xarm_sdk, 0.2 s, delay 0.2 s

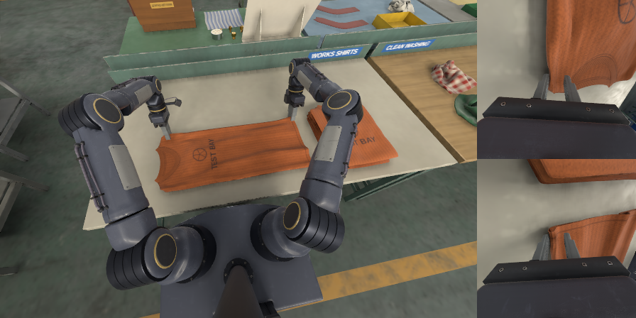R 571 -377 34, -34 0 -94, -94 0 34, 28. L 563 228 34, -34 1 -94, -94 0 34, 28. Base. Camera 38 -12 672, 47 -8 -88, -18 -98 0
right.set_servo_cartesian([571.1, -377.0, 33.8, 160.1, 0.2, -89.9])
right.set_gripper_position(220)
left.set_servo_cartesian([563.5, 228.1, 33.9, 160.2, 0.5, -90.0])
left.set_gripper_position(218)
base.move(0.0, 0.0, 0.0)

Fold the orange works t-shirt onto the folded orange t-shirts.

right.set_servo_cartesian([580.6, -376.7, 62.2, 163.4, 0.1, -90.0])
left.set_servo_cartesian([573.0, 228.3, 62.7, 162.8, 0.0, -90.0])
